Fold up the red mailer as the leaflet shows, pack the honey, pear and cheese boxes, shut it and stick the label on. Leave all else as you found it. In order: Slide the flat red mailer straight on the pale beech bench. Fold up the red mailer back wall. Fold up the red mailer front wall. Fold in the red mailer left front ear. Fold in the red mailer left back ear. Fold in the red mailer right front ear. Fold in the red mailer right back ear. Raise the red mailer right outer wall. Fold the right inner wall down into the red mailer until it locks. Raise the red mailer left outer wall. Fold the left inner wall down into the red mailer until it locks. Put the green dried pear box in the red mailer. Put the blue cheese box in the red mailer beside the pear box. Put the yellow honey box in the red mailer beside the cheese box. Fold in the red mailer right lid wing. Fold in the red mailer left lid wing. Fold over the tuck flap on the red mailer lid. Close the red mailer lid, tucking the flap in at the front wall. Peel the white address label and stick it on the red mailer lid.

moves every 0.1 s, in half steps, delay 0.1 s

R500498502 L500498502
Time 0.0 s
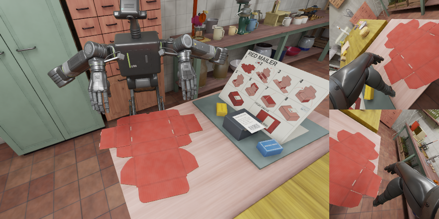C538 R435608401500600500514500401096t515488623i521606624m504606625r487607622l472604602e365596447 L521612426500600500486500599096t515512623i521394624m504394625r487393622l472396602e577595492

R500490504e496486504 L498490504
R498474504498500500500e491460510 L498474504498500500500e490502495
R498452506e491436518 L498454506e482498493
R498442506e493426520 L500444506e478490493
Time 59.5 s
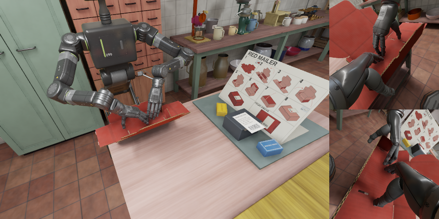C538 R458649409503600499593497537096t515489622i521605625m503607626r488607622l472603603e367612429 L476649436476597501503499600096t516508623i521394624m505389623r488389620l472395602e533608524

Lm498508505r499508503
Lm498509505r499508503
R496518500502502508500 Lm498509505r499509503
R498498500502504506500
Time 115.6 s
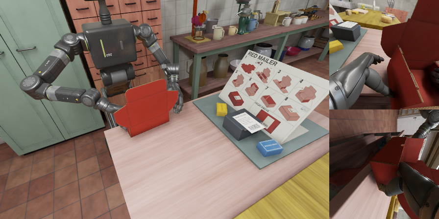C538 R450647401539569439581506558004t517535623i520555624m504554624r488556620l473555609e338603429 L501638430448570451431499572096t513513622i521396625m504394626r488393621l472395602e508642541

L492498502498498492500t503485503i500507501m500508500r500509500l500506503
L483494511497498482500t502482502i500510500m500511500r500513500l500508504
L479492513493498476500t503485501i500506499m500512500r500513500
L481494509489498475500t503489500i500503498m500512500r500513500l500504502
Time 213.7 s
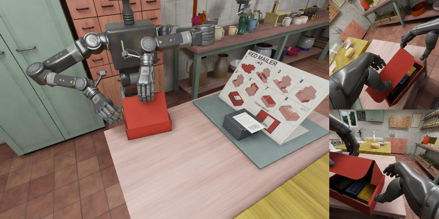C538 R443626402565576495528470409076t515500624i521591626m504591625r488592622l472592608e332595456 L475610413499600499508501600052t515487625i521420625m504420625r487420622l472418609e550560471

R482500459507472512500 Lt500494500
R489500455507470514500
R503506450505464518500
R519512449505458522500
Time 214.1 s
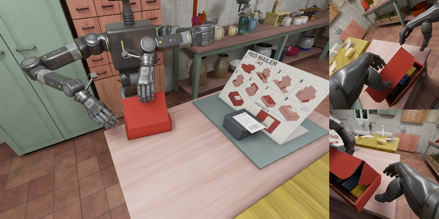C538 R439626395558581510546478414073t515503624i521591626m504591625r488592622l472592608e333587451 L475610413500600498508502600051t515486625i521420625m504420625r487420622l472418609e550560471

R533518450505452524500 Lt500495499
R543524456504448526500 Li500502501
R566532472500446528500
R587540487494446528500 L502500502
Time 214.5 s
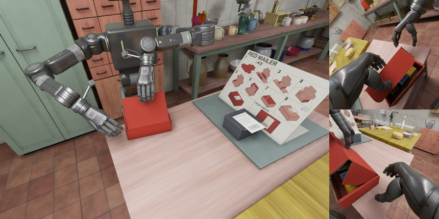C538 R444630385537588529574491433073t515503624i521591626m504591625r488592622l472592608e348590437 L475610413500600498508502600051t515486624i521420625m504420625r487420622l472418609e550560471

R572530498493462520500
R534514500496482508500
hold
hold
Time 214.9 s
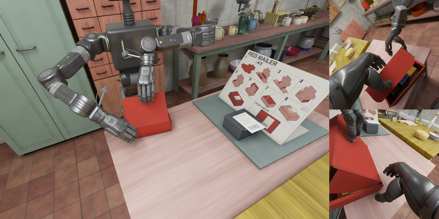C538 R456637383516593534590500456073t515503624i521591626m504591625r488592622l472592608e367592427 L475610413499600498508502600050t516486624i521420626m504420625r487420622l472418609e550560471

Lt499495500i500502499
Lt499496500
R502498502 L502500502500500500500
R504498504 L502500502i501502500
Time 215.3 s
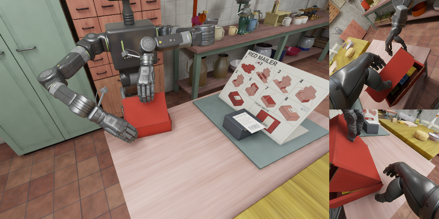C538 R455637383517593534590500456073t515503624i521591626m504591625r488592622l472592608e367593427 L475610413500600498508502600050t515485624i521420625m504420625r487420622l472418609e550560471

hold
hold
Lt499497500
hold
hold
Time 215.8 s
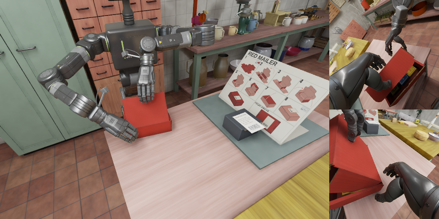C538 R456637383517593534590500455073t515503624i521591626m504591625r488592622l472592608e367593427 L475610413500600499508501600050t515485625i521420625m504420625r487420622l472418609e550560471

R505502516t500496500i500504500m500504500r500504500l500504498 Lt499500500i500501500m500498500r500498500l500498500
R506504530t500490500i500510500m500510500r500509500l500507497e488496505
R508508541t500487499i500513499m500515500r500511500l500509496 L500504502t499501499i499500500
R510504539t500489499r500508500 L500510502498500500500
R508506531i500505499r500507500l499507496 L502516500494500500500
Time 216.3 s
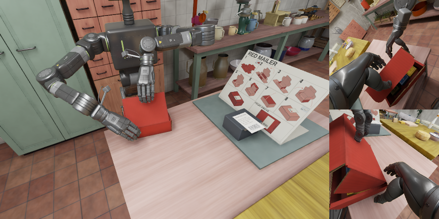C538 R457638388517593533590500455092t515494624i521601625m504600625r488600622l473597606e364592428 L475610413500600498508502600052t515486624i521420625m504419625r487418622l472416609e550560471

R505502520 L504516498490500501500t499499500i500499500
L504520496488500501500
L504524494
Ri502500500 L504528496494500502500
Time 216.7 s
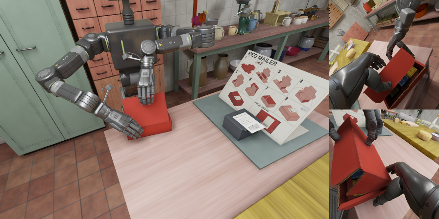C538 R457639392517593533589500455096t515488623i520606624m504606625r488607622l472601604e363593429 L475613412499600493508507599054t515488624i521419625m504419625r487418622l472416609e551562471

L504528498492500502500t500498501
L502530506488500501500t500497501
L501528510486500501500
Ri502500500 L501528514480500501500e510524505
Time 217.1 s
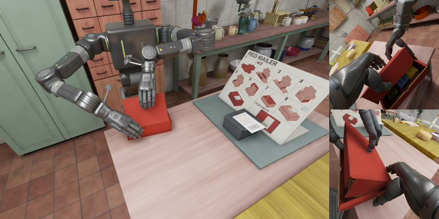C538 R457639392517593534589500455096t515488623i520606624m504606625r488607622l472601604e363593429 L475618412499599489508511599056t515490624i521419625m504419625r487418622l472416609e552567471

L501530516478500501500i500502500m500501500r500504500l501505500
L499530516478500501500t500492500i500505500m500502500r500506500l501506500
Ri502500500 L499526514482500503500t500492499
L501524512486500501500i500504500
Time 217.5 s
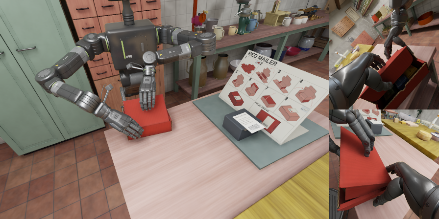C538 R457639392517593534589499455096t515488623i520606624m504606625r488607622l472601604e363593429 L475624414498597475508525597055t515490625i521419625m504419625r487422622l473420609e554572472

L501522512488500501500
L501522512488500501500t500495500i500503500
L499520512488500501500t500497500i500502500
Ri502500500 Lt500498500m501500500
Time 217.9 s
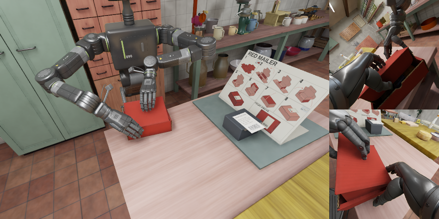C538 R457639392517593534589500455096t515488623i521606624m504606625r488607622l472601604e363593429 L474627416497594465508535593054t515488624i521419625m504419625r487424622l473422609e555578473

L502506504t499498500i500502500
Lt499497500
Ri503500500 Lt499494500i500504500m500502500
Lt499491500i500505500
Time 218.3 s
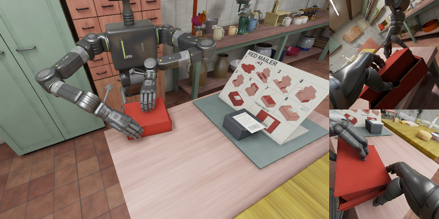C538 R458639392517593534589500455096t515488623i521606624m504606625r488607622l472601604e363593429 L474629416497593462507538592058t516491625i521418625m504418625r487424622l473422609e555580473

hold
R502498506i502500500
hold
hold
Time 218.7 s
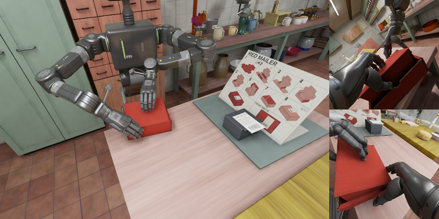C538 R457639392517593534589500455096t515488623i521606624m504606625r488607622l472601604e363593429 L474629416497593462507538592056t515490625i521418625m504418625r487424622l473422609e555580473

hold
Lt499493499
Lt499494499i500504500
hold
Lt499495500
Lt499496500i500503500m500501500
R500492500 L499504510504500500500t500498500i500501500
R501482490 L497504522510500499500t500499500i500499500m500499500e500490498
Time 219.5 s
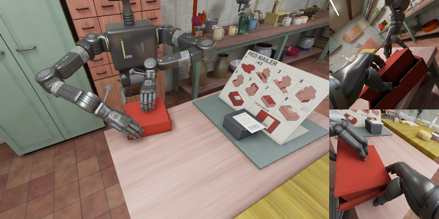C538 R457639392517593534589500455096t515488623i521606624m504606625r488607622l472601604e363593429 L474629416497593462507538592057t515490624i521418625m504418625r487424622l473422609e555580473

R489460483500500500500 L494506532516502499500t500501500r500499500l500499500e494482496
R473438484i499502499 L492506536520502499500i500501500m500501500r500498500l500498500e496482496
R448430495498500502500 L492510532524500497500
R427430510496500502500 L492514526526500498500i500502500
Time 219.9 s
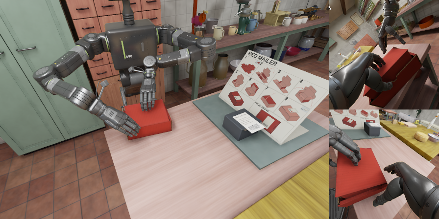C538 R454630389517593534589500455096t515488623i522603625m504606625r488607622l472601604e362590429 L473630422497596472508529596062t516491624i521415625m504413626r487423622l473421609e554577472

R421448521488504503500i499503499 L495516518522500497500m501504499
R430466530478510507500 L497516510516500499500m501505499
R446482537469514510500 L500516506510500501500
R454488541467514512500 L502516504m500504500
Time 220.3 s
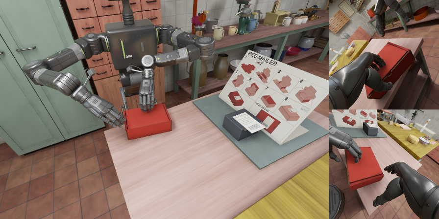C538 R439621393515596522587498451096t515488623i521605624m504606625r488607622l472601604e349584436 L472633425499599485508515599060t515491624i521416625m504415625r487422622l473420609e552576471

R461492546467514512500 L502516504m500504500
R469494550467514512500e453480545 L502516504
R482494541475510509500e468482532 L502516504m500504501
R493496522
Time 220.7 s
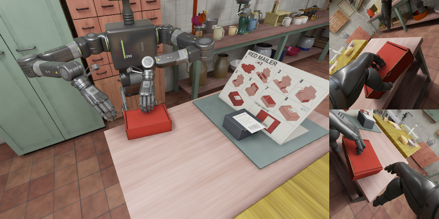C538 R431620401508600498582492443096t515488623i521606624m504606625r488607622l472601604e337580446 L472634425498599484508516598060t515491624i521417625m504416624r487422622l473420609e552578471

R500498504498500502500
hold
hold
L506514496m500504502
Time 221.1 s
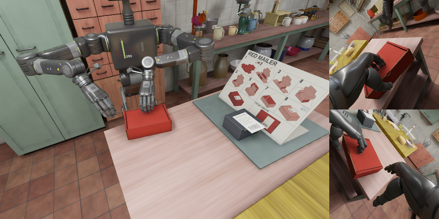C538 R430620402507600495582491443096t515488623i521606624m504606625r488607622l472601604e335579448 L472634425499599484508517598059t515491624i521417625m504416624r487422622l473420609e552578471

L509512486
L511512477
L514512471e498496500
L516512469m499495503
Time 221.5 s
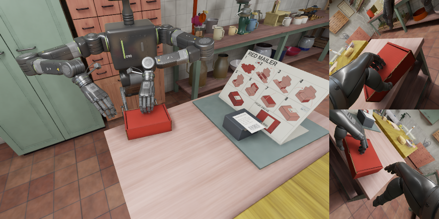C538 R430620402507600495582491443096t515488623i521606624m504606625r488607622l472601604e335579448 L472634422498599484509516598055t515491624i521417625m505425623r487422622l473420609e552578471

R504500498 L516512471m499490504
L513514477i500499500m499487504
L513514481m499484504
L511514485m498482504
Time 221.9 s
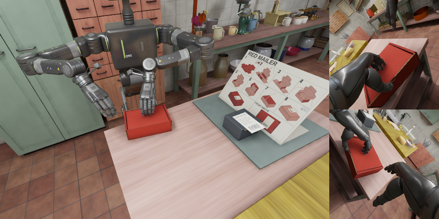C538 R430620403507600495582491443096t515488623i521606624m504606625r488607622l472601604e335579448 L473634418498599485509515598057t517495624i521418625m505428623r487422622l473420609e552577471

Lt498494500m498480504
Lt497492500m499480504
Lt496491500i500498500m499481504
Lt496493500i500501500m500491503r500496500l500496500
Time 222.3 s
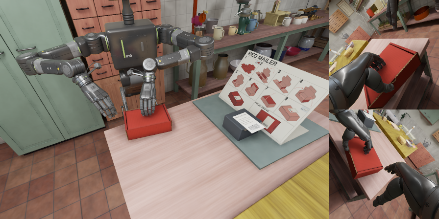C538 R430620403507600495582491443096t515488623i521606624m504606625r488607622l472601604e335579448 L474634417498599485508515598064t518497624i521417625m504420624r487422622l473420609e552577471

L504512502490500499500t497491500i500504500m500500501r500501500l500501500
L497508522470502502500t498486500i500507500m501505500r500503500l500503500
L494504532452502505500t498481500i500508500m501507500e511548513
L496500526446502507500t499487500i500504500
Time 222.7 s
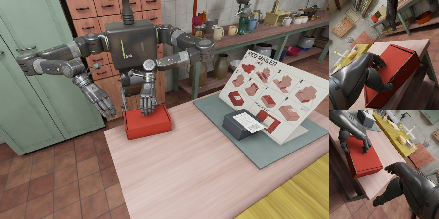C538 R430620402507600495582492443096t515488623i521606624m504606625r488607622l472601604e335579448 L473635419498596472509528596055t516491624i521421625m504420625r487423622l473421609e553580472

L499496510456500505500t499501500i500494500m500495500r500493500l500493500
L504496492476500503500t500504500r500492500
L507496476490500501500t500505500l500494500
L510498469
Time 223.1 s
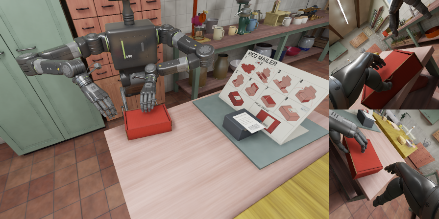C538 R430620402507600495582491443096t515488623i521606624m504606625r488607622l472601604e335579447 L473634420495586450508551586059t515492624i521418625m504417625r487417622l473415609e554588474

L512500467
L512500471t499495500e502490500
L509496480500500500500t499494500
L504492496506500498500t499493500
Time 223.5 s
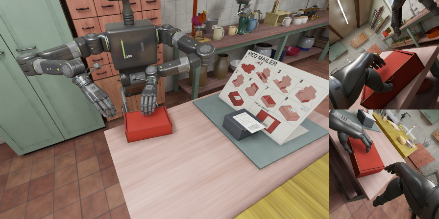C538 R430620402507600495582492443096t515488623i521606624m504606625r488607622l472601604e335579448 L474634415495586450508551586063t516495624i521417625m504417625r487416622l473414609e555587474

L500490506508500498500t499493500
Lt499493500
hold
hold
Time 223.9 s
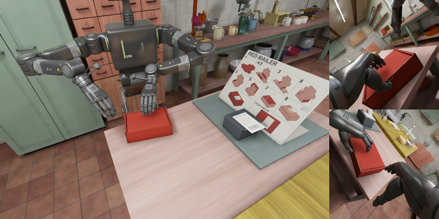C538 R430620402507600495582492443096t515488623i521606624m504606625r488607622l472601604e335579448 L474633415496588453509547588058t515490624i521417625m504417625r487416622l473414609e555584474

hold
L497450514
L498404530502498498500e502438496
L515396551513494485500t500499500e502408496
L540422568524488469500t500502500e502402500
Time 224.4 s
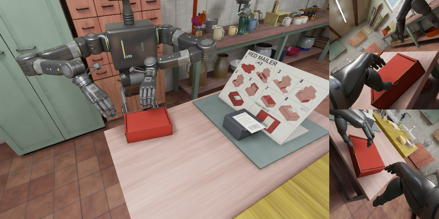C538 R430620402507600495582492443096t515488623i521606624m504606625r488607622l472601604e335579448 L474622419497589454508546589055t515487624i521417625m504417625r487416622l473414609e555579474

L574448578532484462500t500503500e511412517
L598466578534486460500e532426538
L612482567540494470500e562452570
L615496553543504486500e582476601
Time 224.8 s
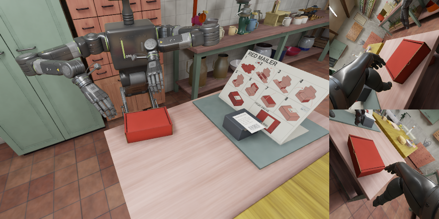C538 R430620402507600496582492443096t515488623i521606624m504606625r488607622l472601604e335579448 L490612434523594475509524597058t515489624i521417625m504417625r487416622l473414609e558562477

L622508541544508495500
L618516531542510498500
L577512519526506500500
L530504508510502501500
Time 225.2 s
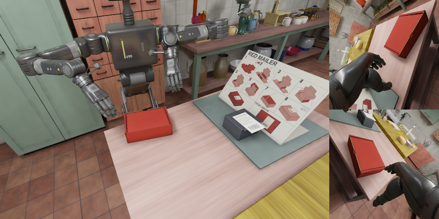C538 R431620402507600495582492443096t515488623i521606624m504606625r488607622l472601604e335579447 L513614442526597501514495599058t515489624i521417625m504417625r487416622l473414609e574560499

hold
hold
hold
hold
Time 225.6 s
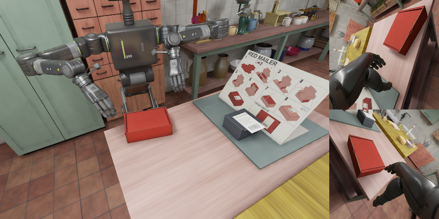C538 R430620402507600495582492443096t515488623i521606624m504606625r488607622l472601604e335579448 L515614443526596503515493599058t515489624i521417625m504417625r487416622l473414609e576561502

hold
L504500504
L504500504
L504500504
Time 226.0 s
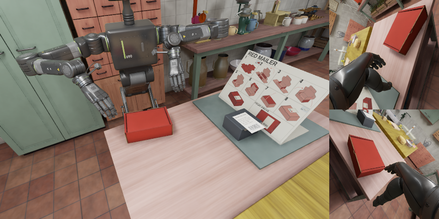C538 R430620402507600495582492443096t515488623i521606624m504606625r488607622l472601604e335579448 L515615443526596503515493599058t515489624i521417625m504417625r487416622l473414609e576561503

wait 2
L500498502
B500500499
B501502492
B502504480
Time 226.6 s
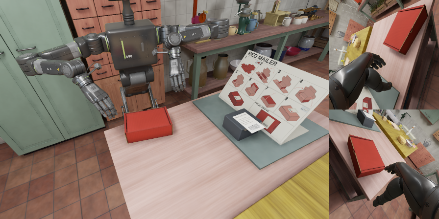C538 R430620402507600495582492443096t515488623i521606624m504606625r488607622l472601604e335579448 L515615443526596503515493599058t515489624i521417625m504417625r487416622l473414609e577561503

B503506466
B504508455
B505511444
B505513436
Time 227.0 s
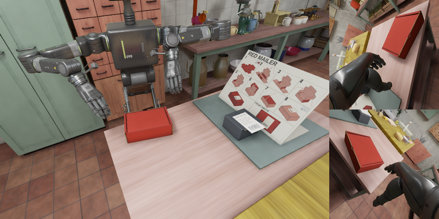C538 R422620404507600495576492436096t515488623i521606624m504606625r488607622l472601604e331579457 L510615437526596501523493597058t515489624i521417625m504417625r487416622l473414609e577561491

B506514428
B507514424
B507515421
B507515422
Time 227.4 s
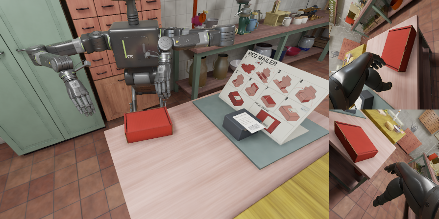C538 R404620411505600493562492422096t515488623i521606624m504606625r488607622l472601604e326579482 L497615426526596495543493590058t515489624i521417625m504417625r487416622l473414609e573561465

B507514423
B507514427
B506513433
B505511442
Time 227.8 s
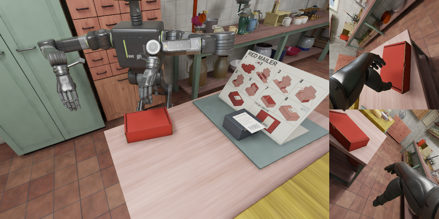C538 R386620422504600492543492410096t515488623i521606624m504606625r488607622l472601604e325579509 L480615416524596490562493578058t515489624i521417625m504416625r487416622l473414609e563561437

B504509451
B504507462
B503505474
B501502488
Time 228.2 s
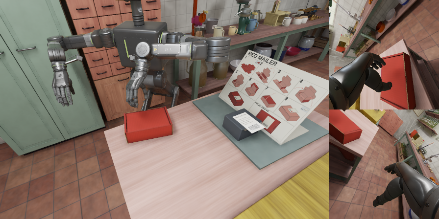C538 R376620432503600492529492405096t515488623i521606624m504606625r488607622l472601604e329579527 L468615411522596486573493568058t515489624i521417625m504417625r487416622l473414609e553561420

hold
hold
hold
hold
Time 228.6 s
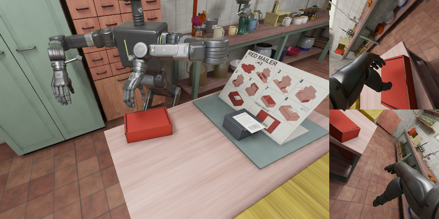C538 R374620433503600492527492404096t515488623i521606624m504606625r488607622l472601604e329579529 L466615411522596486574493567058t515489624i521417625m504417625r487416622l473414609e551561418

hold
L531498492504492500500
L561496484508484500500
L579494479510478503500
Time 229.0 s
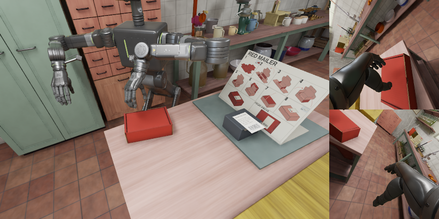C538 R374620433503600492527492404096t515488623i521606624m504606625r488607622l472601604e329579529 L469615410523597488572492569058t515489624i521417625m504417625r487416622l473414609e553561419

L583494479512476503500
L606494470514470503500
L628494461518464503500
L643494458520460503500
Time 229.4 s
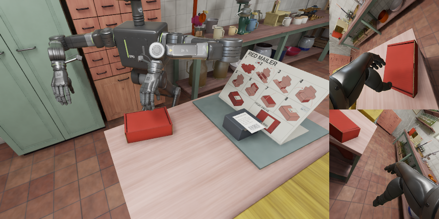C538 R374620433503600492527492404096t515488623i521606624m504606625r488607622l472601604e329579529 L488614405522598501558486580058t515489624i521417625m504417625r487416622l473414609e569565429

L645494460522458503500
L645494460522458503500
L645494458520458503500
L643494458520458503500
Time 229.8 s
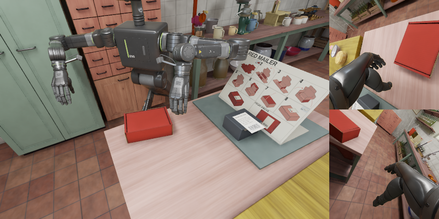C538 R374620433502600492527492404096t515488623i521606624m504606625r488607622l472601604e329579529 L517613397515597521533475591058t515489624i521417625m504417625r487416622l473414609e585570447

L643494458520458503500
L645494458520458503500
L647496458520460503500
L643494460520460503500
